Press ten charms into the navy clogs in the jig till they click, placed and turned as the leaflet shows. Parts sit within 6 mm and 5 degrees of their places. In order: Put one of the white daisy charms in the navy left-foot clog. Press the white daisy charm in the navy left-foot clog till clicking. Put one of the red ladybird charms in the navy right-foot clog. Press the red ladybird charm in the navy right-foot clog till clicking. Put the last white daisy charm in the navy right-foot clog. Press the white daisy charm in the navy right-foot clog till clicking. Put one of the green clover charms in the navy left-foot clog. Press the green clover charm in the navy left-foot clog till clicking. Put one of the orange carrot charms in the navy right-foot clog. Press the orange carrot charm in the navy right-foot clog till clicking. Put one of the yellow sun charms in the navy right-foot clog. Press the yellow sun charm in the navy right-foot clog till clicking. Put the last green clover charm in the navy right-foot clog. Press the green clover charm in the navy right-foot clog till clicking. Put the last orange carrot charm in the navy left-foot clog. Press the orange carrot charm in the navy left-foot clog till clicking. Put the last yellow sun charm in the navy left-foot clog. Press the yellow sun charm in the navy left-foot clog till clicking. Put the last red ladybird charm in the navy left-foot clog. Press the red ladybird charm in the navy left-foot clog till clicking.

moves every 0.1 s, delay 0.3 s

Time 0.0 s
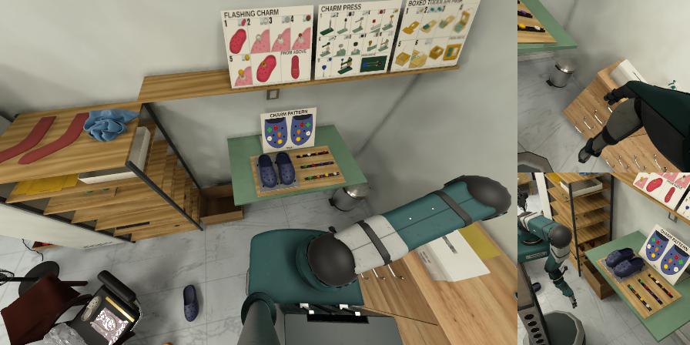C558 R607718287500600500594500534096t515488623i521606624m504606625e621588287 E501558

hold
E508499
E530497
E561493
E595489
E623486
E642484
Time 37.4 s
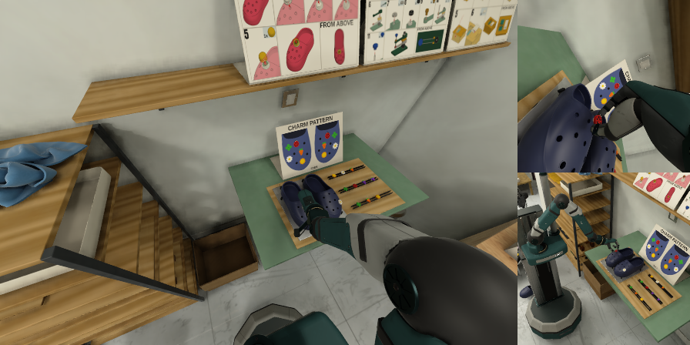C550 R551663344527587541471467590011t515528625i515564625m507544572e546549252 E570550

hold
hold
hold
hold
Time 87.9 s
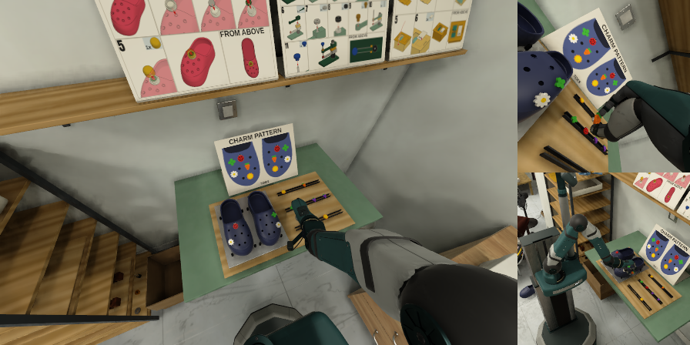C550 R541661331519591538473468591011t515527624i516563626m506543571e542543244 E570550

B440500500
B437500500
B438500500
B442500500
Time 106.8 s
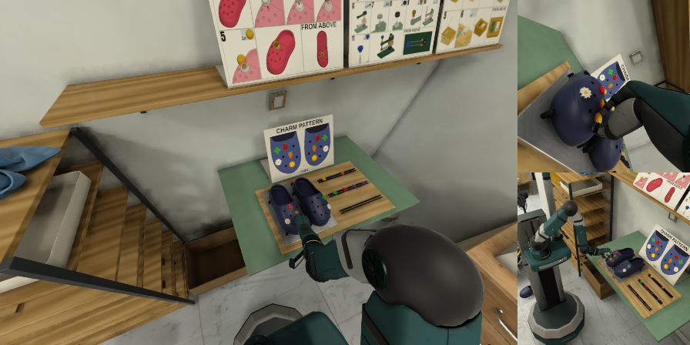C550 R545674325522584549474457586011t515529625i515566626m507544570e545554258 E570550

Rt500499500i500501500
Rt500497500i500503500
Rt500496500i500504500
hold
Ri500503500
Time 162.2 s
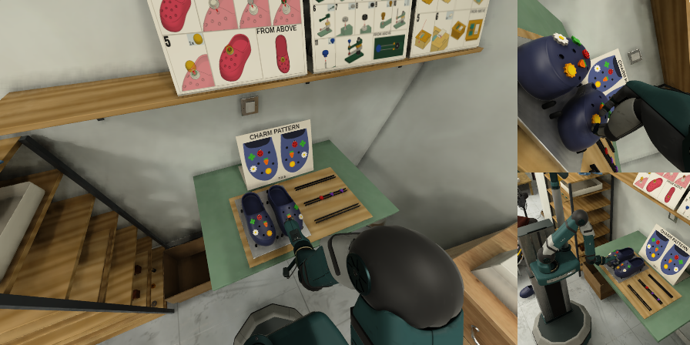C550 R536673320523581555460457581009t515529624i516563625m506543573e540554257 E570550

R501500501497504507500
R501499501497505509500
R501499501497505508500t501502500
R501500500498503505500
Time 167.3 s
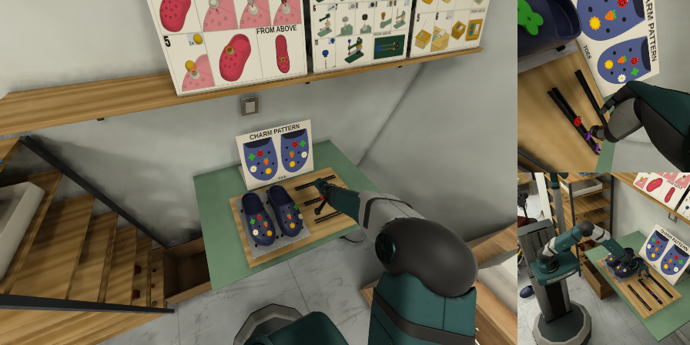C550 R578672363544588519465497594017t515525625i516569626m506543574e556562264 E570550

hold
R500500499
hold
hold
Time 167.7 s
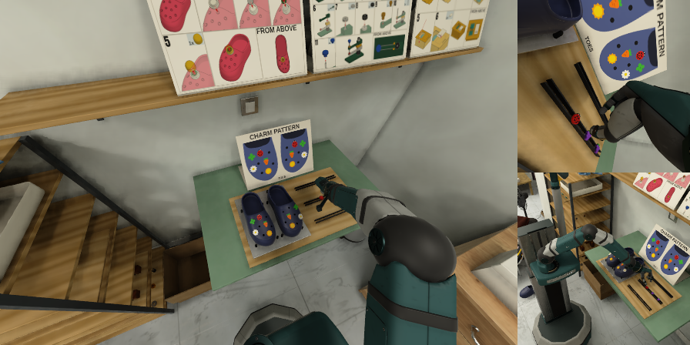C550 R581676366545587518465498594017t515525625i516569626m506543574e558568268 E570550

R500509500t500497500i499503500
R499519500
R499526500i500502500
R500526500
R500520500
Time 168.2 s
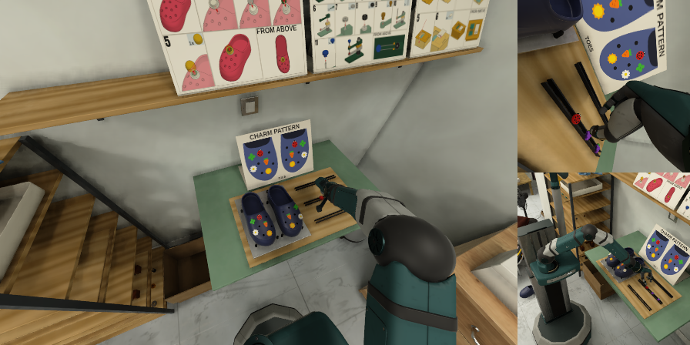C550 R581677366545587519465498594018t515524625i515569626m506543574e558569268 E570550

R500513500
R499507500
R499504500
R500501500
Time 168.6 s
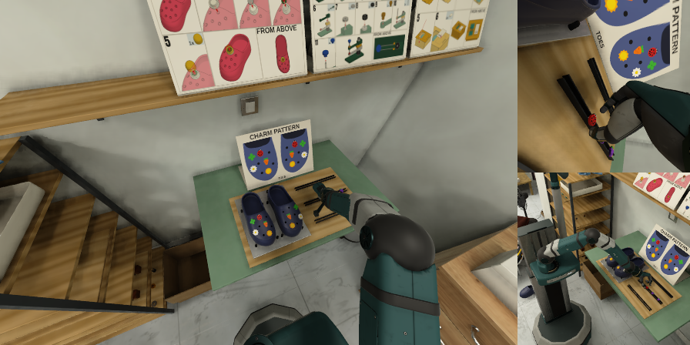C550 R581687366545587519465498594021t515522625i515571626m506543574e559575272 E570550

hold
hold
hold
hold
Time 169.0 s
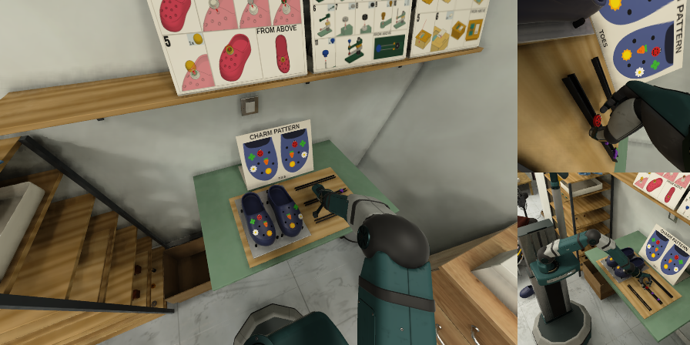C550 R581689366545587519465498594021t515522625i515571626m506543574e559577273 E570550

Rt500506500i499494500
hold
Rt500506500i500494500
Rt500505500i501493500
Rt500505500i501493500
Rt500502499i500497499
Rt500503499i500497499m500500499
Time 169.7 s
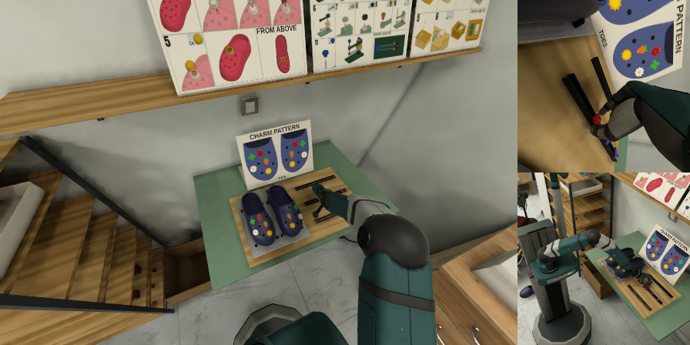C550 R581689366545587519465498594013t515527625i515566626m506543574e559577273 E570550

Rm500500498
R500499500m500500497
R500496500t501503499
R500491500
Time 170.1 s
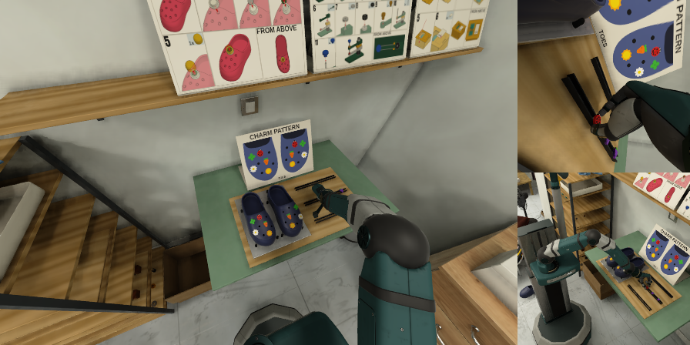C550 R581689366545587519465498594011t515528625i515564626m506543574e559577273 E570550

R500486499
R498481497501500500500
R494477493503501501500
R487473487505501502500
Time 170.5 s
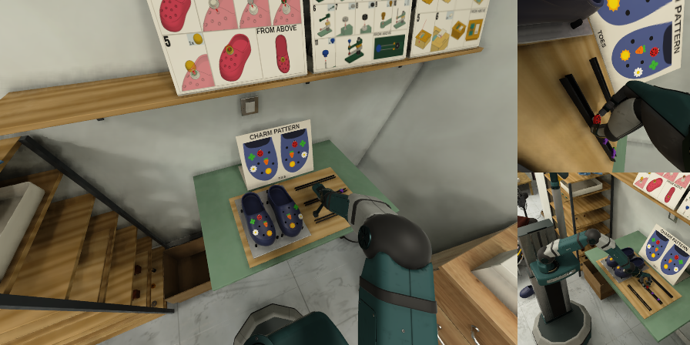C550 R581688367545587519465498594011t515528624i515564626m506544571e559576272 E570550

R481470482508501503500
R477470477510501504500
R475471475510501504500
R474473474510500504500
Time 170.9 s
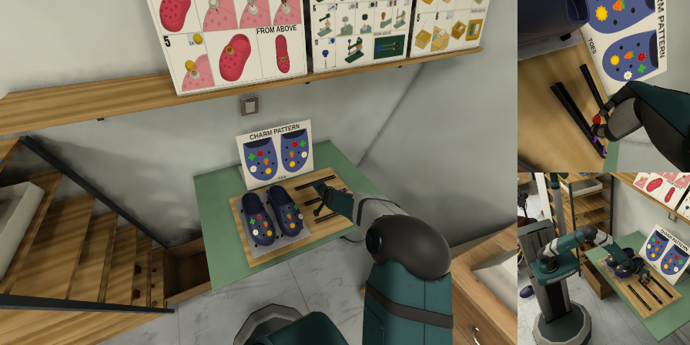C550 R578678364544587522466493594011t515528624i515564626m506544571e557567267 E570550

R473475474510500504500
R476479477509500504500
R481485482506499503500
R487492489
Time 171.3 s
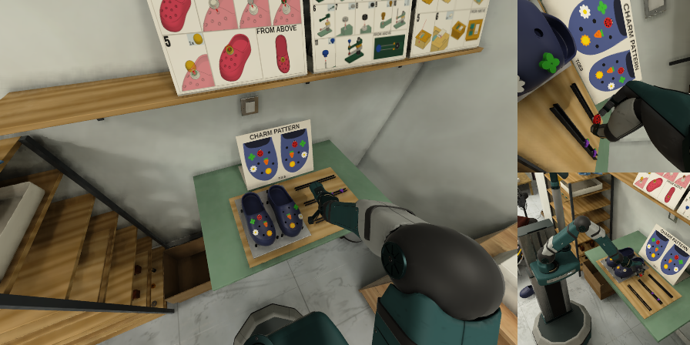C550 R567665354539585535467477592011t515528624i515564626m506544571e552555258 E570550

R494497495
R498500499500500501500
R500500500
R500500500500500500500
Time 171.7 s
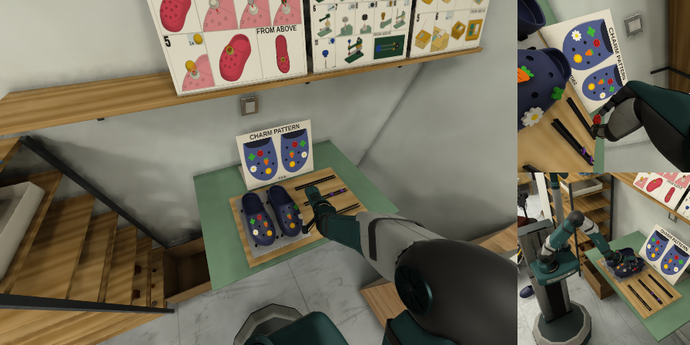C550 R559659346535583543468467589011t515528624i515564626m506544571e549548251 E570550

B496500500
B484500500
B467500500
B454500500
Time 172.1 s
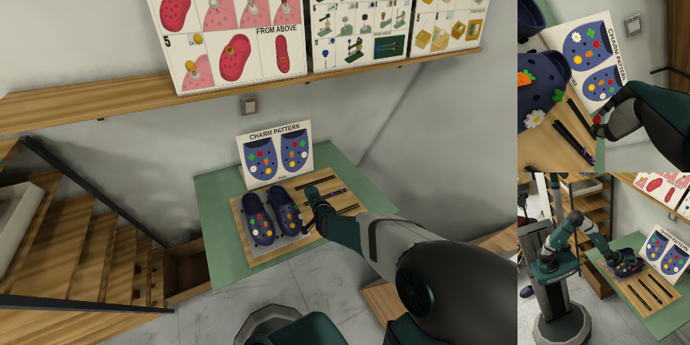C550 R558658346535583543468467589011t515528624i515564626m506544571e548548251 E570550

B449500500
B451500500
B460500500
B475500500
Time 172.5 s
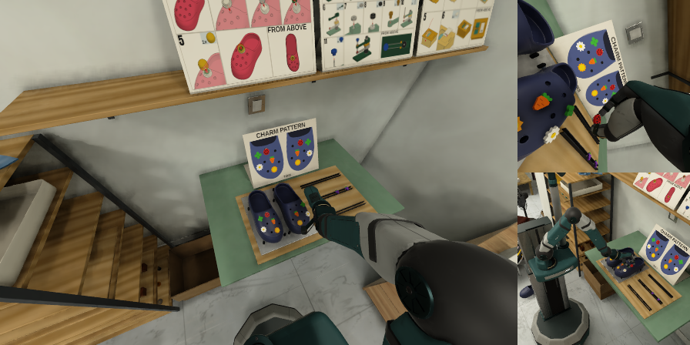C550 R558659346535583543468467589011t515528624i515564626m506544571e548548251 E570550

hold
hold
hold
hold
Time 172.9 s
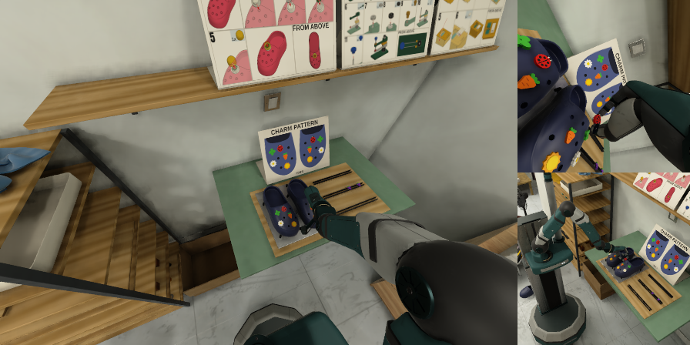C550 R559658346535583543468467589011t515528624i515564626m506544571e550548251 E570550

hold
hold
R506507503500501500500
R510513506500502500500
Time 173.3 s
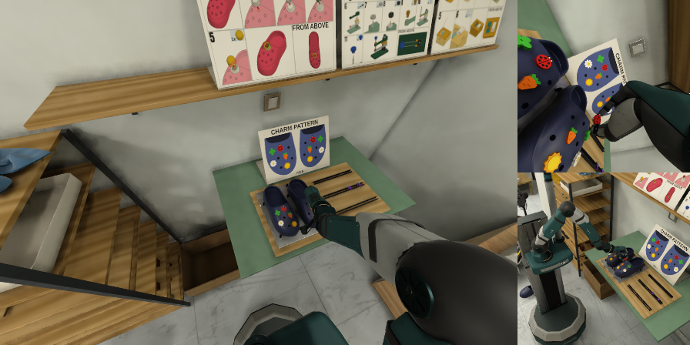C550 R558658346535583543468467589011t515528624i515564626m506544571e549548251 E570550

R508514506
R504510504
R500506501
R500503501
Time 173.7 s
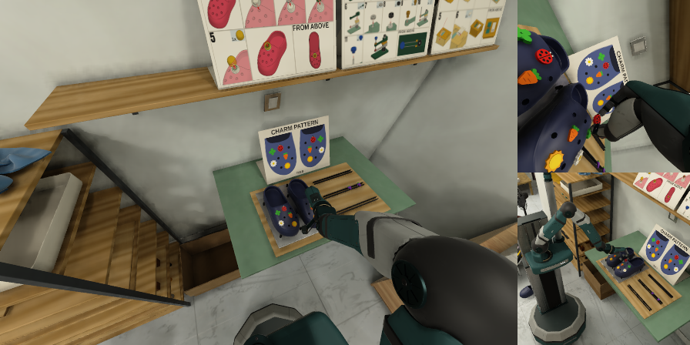C550 R561661347535583543469467589011t515528624i515564626m506544571e549550253 E570550

hold
hold
hold
hold
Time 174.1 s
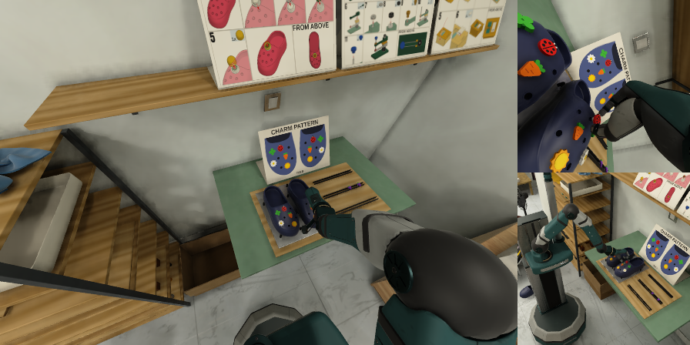C550 R561664349535583543469467589011t515528624i515564626m506544571e550553256 E570550

hold
R498502500501499498500
R497503500502497496500
R498504500
R499503501
R500504501
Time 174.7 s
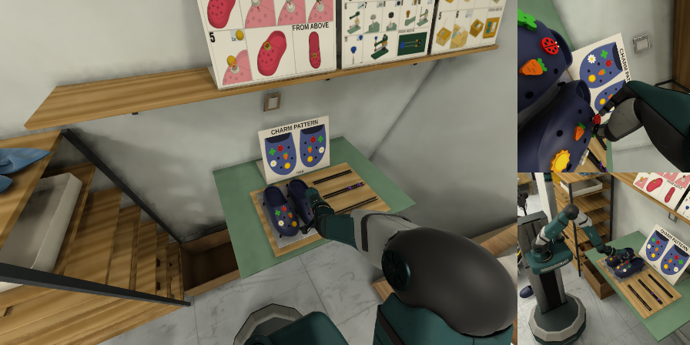C550 R561665349536582544468467589011t515528624i515564626m506544571e550553256 E570550

R500505501
R500504501
hold
hold
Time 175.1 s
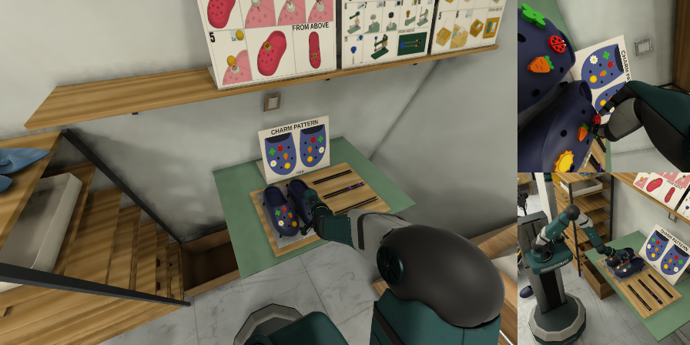C550 R561667349537581545466467588011t515528624i515564626m506544571e550554258 E570550

Rt500501500i500498499
Rt500499500i500499500
Rt500498500i500502500
Rt501496500i500504500
Rt501495500i500505500
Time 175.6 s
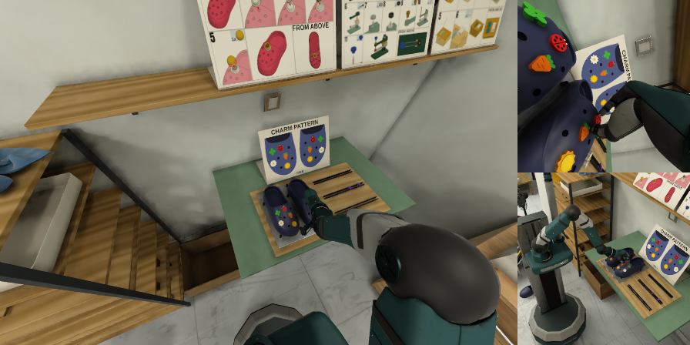C550 R561667349537581545466467588011t515528624i515564626m506544571e550555258 E570550

hold
hold
Rt501496501
R500500499
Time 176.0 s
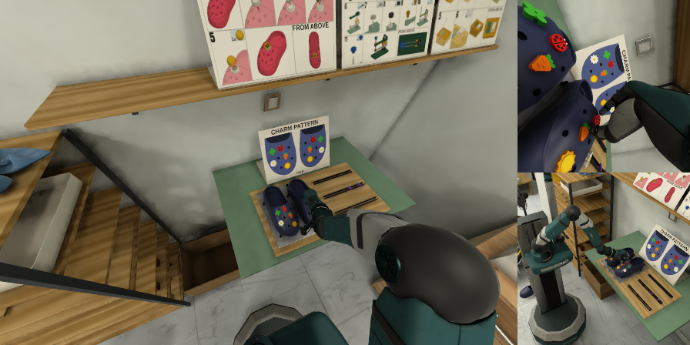C550 R561667349537581545466467588015t514526624i515567626m506544571e550555258 E570550

R500498499t502496501
R500495498
R501492497t501500500i500502500
R501493498t500503500i500501500m500500502
R501496499
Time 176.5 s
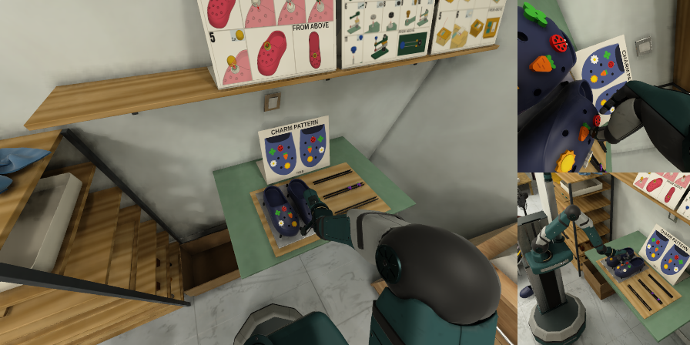C550 R560667349537581545466467588019t515522625i515569626m506543571e550555258 E570550

Rt500503500i500499500m500500502
hold
Rm500500501
hold
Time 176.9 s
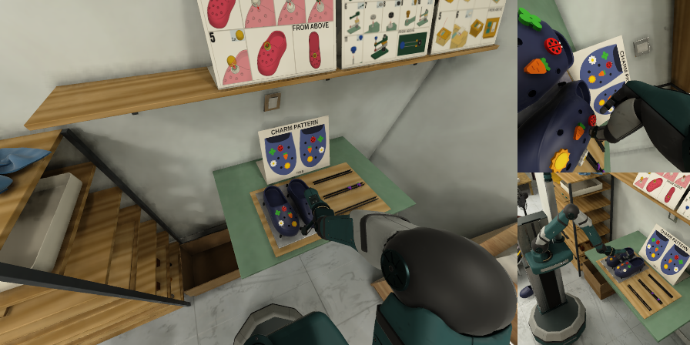C550 R561664348537581545466467588019t516523625i515570626m506543572e550553256 E570550

hold
R500501501
R499503501
R499505501
R500505501
R500503501
R500502501
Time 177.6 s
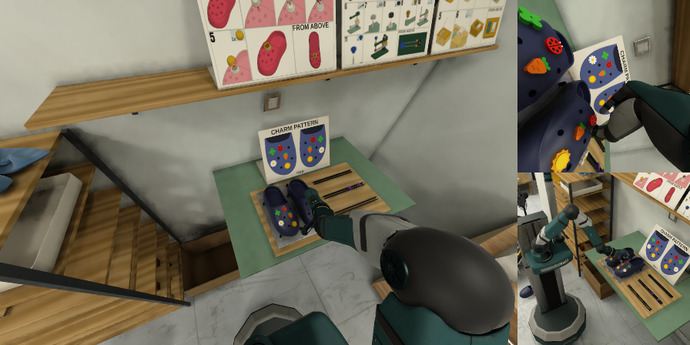C550 R561665349537581545466467588017t516525625i515569626m506543574e550553257 E570550

hold
hold
Ri500499499
hold
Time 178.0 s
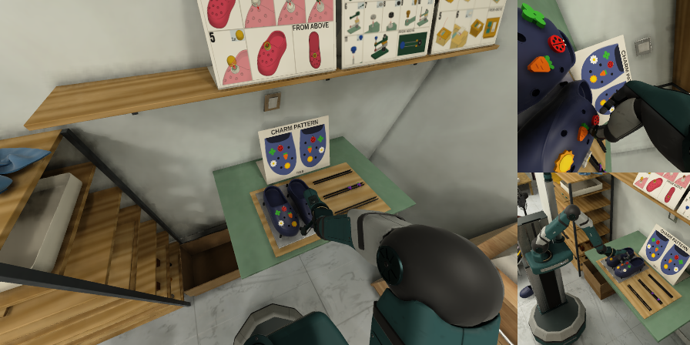C550 R560667349537581545466467588017t516525625i515569626m506543574e550555258 E570550

Rt500506500i500493500
Ri500496500
Rt500506500i500495500
Rt499500500i500494500
Rt500503499i500497499
Rm500500499
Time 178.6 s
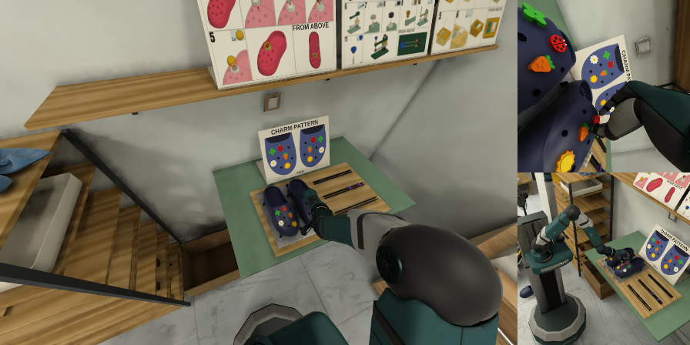C550 R560667349537581545466467588010t515529625i515565626m506543574e550555258 E570550

Ri500499499m500500498
hold
hold
R500500500499502503500
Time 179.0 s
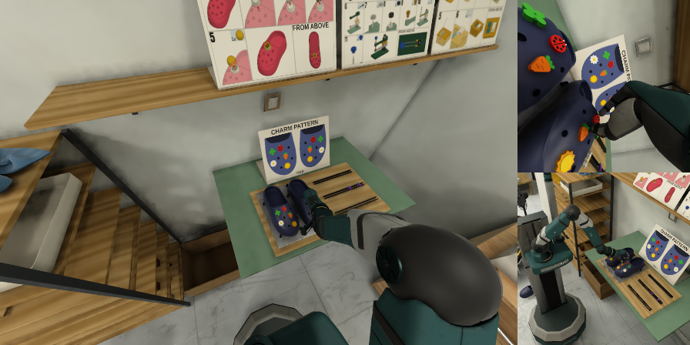C550 R560667349537581545466467588010t515529625i515563625m506543573e550555258 E570550

R501499500498503505500
R501499500497503506500
R501499500497503506500
hold
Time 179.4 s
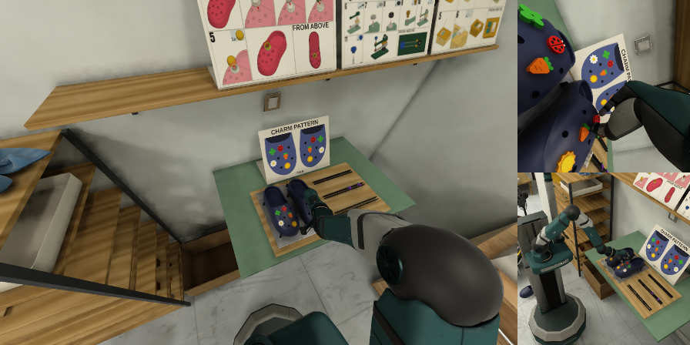C550 R560667349536583544468467589009t515529625i515564625m506543572e550555258 E570550

hold
R500500500500500500500
hold
Rt500502500
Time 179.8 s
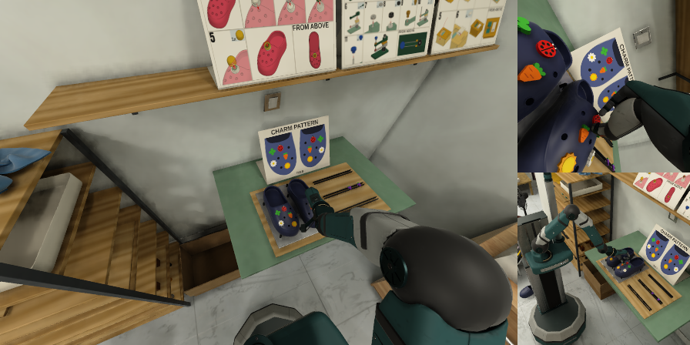C550 R561667349532586540474468591009t515530624i515564625m506543572e550554257 E570550

Rt500501500i500499500
Rt500499500i500501500
Rt500497500i500503500
Rt500496500i500505500
Ri500504500
Rm500500501
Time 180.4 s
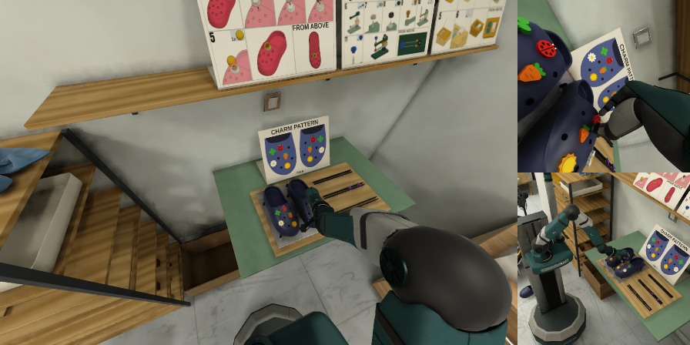C550 R561667349532586540474468591010t515529625i515564626m506543572e550554257 E570550

Rm500500502
hold
R500498500
R500496499
R501494498
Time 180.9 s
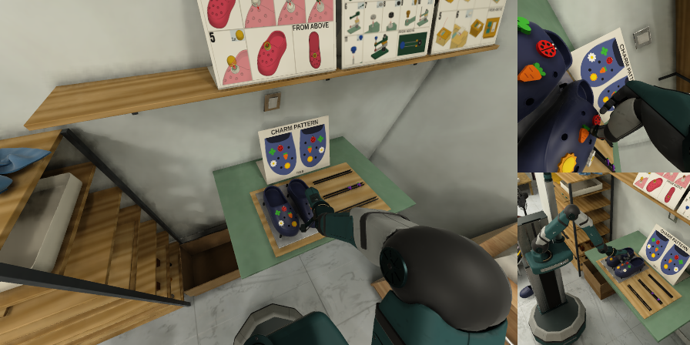C550 R561667349532586540474468591016t515525625i515569626m506543573e550554257 E570550

R501494498
hold
R500499499
hold
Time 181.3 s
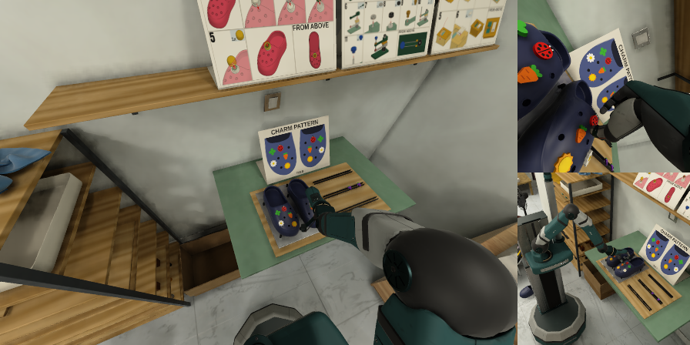C550 R561665349532586540474468591016t515525625i515569626m506543574e550553256 E570550

hold
hold
R503503490500501500500
R505506482
R504505486
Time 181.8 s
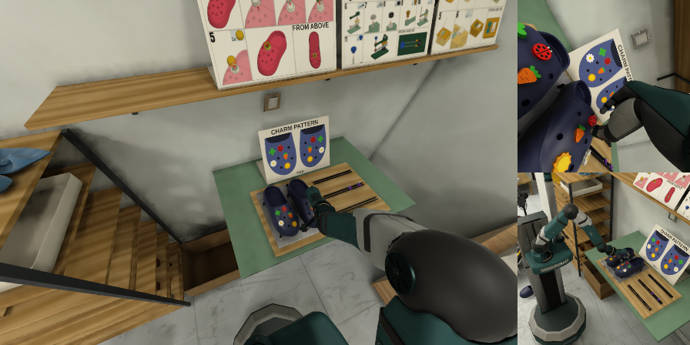C550 R561664348532586540474468591016t515525625i515569626m506543574e550552255 E570550

R501503495
R500503500
R500504501
R499508500
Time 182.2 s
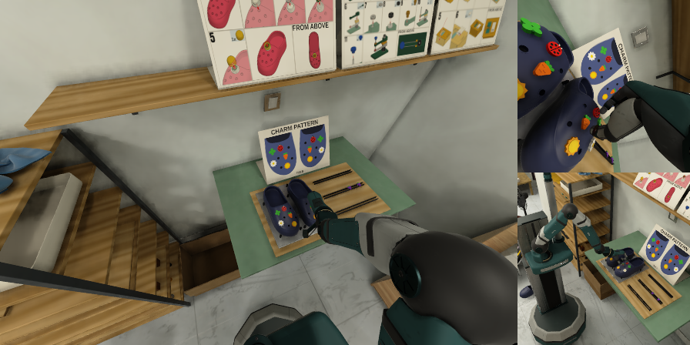C550 R562666344533586539475468591016t515525625i515569626m506543574e550551255 E570550

R497513499500499500500
R497514499
R498510500i501498500
R501500501497500500500
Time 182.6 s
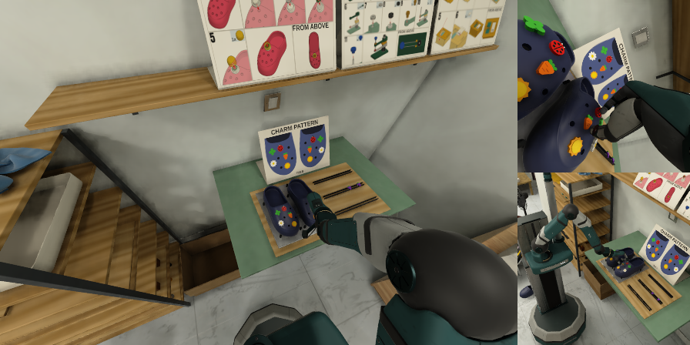C550 R562668344533585540474467591017t515525625i514570625m506543574e551553256 E570550

R504488502i501496500
R509474503498501500500i501495500
R513462502499502500500i500499500
R517456504499503500500
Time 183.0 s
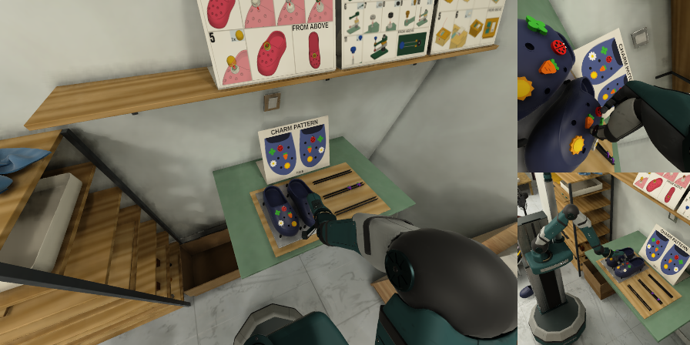C550 R562667343533586540475467591017t515525625i515570626m506543574e551553256 E570550

R520452508500504500500
R522452509500504500500
R521456508500503500500
R517466507500503500500
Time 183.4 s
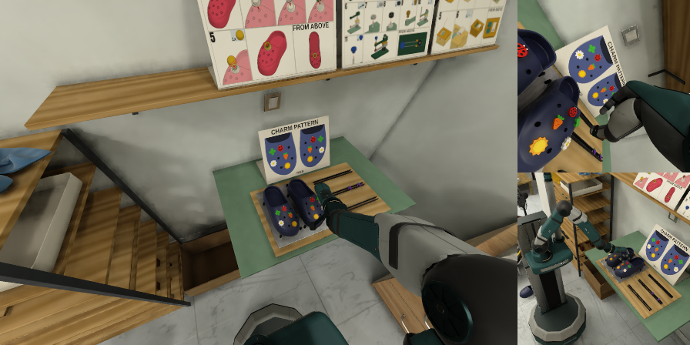C550 R568651345534586538478468592016t515525625i515568626m506543574e551545247 E570550

R512477505
R507488502
hold
R501499500500500500500
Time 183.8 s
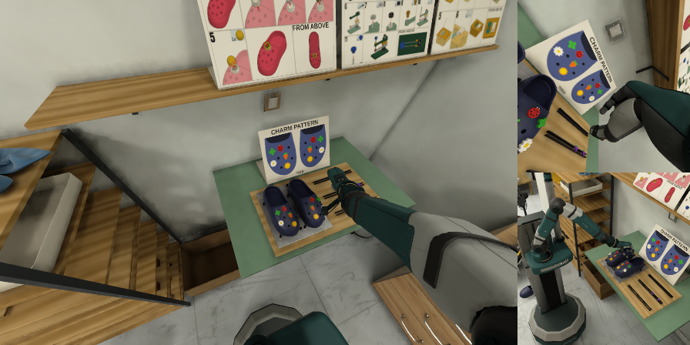C550 R575634349536586536482468593016t515525625i515568626m506543574e552540238 E570550

hold
hold
hold
hold
